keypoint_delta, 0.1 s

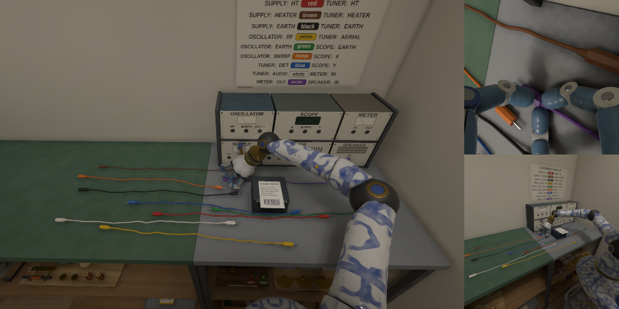R -14 614 596, -53 83 14, 80 55 -22, 10, tips 0 -17 132, 9 4 133, -12 5 133. Base. Head 1 39. Camera 619, 0 63 78, 100 0 0

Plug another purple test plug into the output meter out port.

R499503500509506498493495503t500504498i495498496m507498496 B500500500 E500500
